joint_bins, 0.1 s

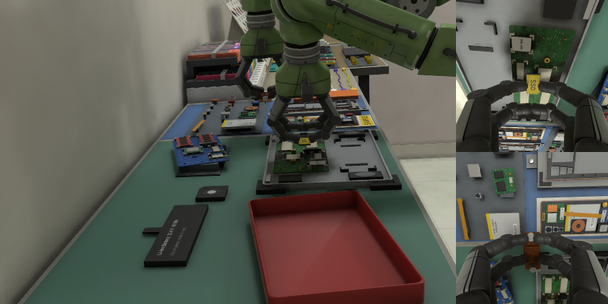R joints -7 -17 70 57 120 143 -50, 484 -163 76, 0 -6 -100, -100 1 0, 6, tips 18 -12 130, 18 10 130, -18 16 130, -18 -16 130. L joints -15 -21 45 90 138 142 -33, 409 56 43, 2 -23 -97, 100 4 1, 14, tips 18 16 131, 18 -14 131, -18 -7 127, -18 7 127. Torso joints 703. Base. Camera 419 1044 324, 12 -95 -29, -99 -10 -8

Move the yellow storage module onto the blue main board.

128 128 128 128 128 128 128 0 128 128 128 128 128 128 128 128 128 128 128 128 127 145 122 116 131 123 137 0 128 129 129 128 128 128 128 127 128 128 129 128 128 128 128 128
